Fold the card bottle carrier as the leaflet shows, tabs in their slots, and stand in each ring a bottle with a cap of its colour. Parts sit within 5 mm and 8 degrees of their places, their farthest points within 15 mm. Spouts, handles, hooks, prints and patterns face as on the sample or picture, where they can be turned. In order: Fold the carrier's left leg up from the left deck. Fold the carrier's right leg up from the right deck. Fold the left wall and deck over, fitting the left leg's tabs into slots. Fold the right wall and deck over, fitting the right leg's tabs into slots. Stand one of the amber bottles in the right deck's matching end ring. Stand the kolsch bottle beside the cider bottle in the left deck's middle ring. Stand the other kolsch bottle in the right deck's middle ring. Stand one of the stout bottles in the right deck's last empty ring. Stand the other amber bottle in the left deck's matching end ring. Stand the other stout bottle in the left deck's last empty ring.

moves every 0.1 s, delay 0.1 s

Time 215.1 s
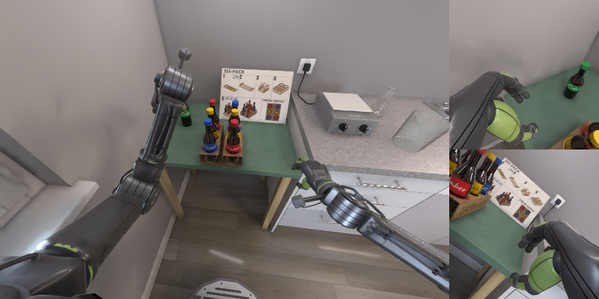C545 R568626342500588547500453588044t515517624i524576625m506576625r490540566l478539560e622596242 L456581384517582555596500471044t515482624i524424625m506424625r490460566l478461560e444600309 E506545

L491497498e499501500
hold
L499499499
hold
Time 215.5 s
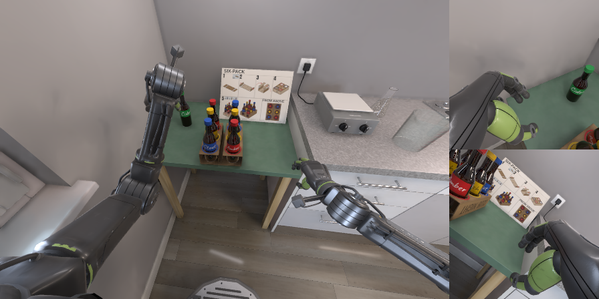C545 R568626342500588547500453588044t515517624i524576625m506576625r490540566l478539560e622596242 L453580383517582555596500471044t515482624i524424625m506424625r490460566l478461560e443600309 E506545

hold
hold
hold
hold
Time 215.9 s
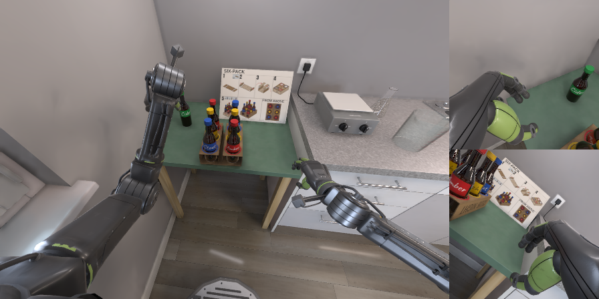C545 R568626342500588547500453588044t515517624i524576625m506576625r490540566l478539560e622596242 L453580383517582555596500471044t515482624i524424625m506424625r490460566l478461560e443600309 E506545

hold
hold
hold
hold
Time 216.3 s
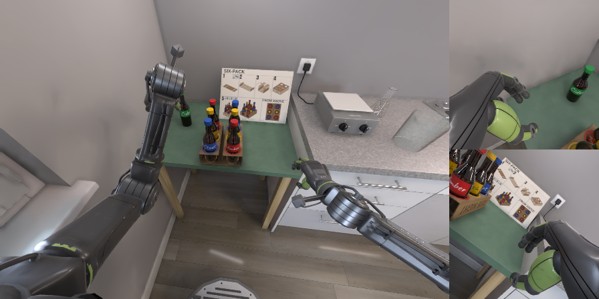C545 R568626342500588547500453588044t515517624i524576625m506576625r490540566l478539560e622596242 L453580383517582555596500471044t515482624i524424625m506424625r490460566l478461560e443600309 E506545

done
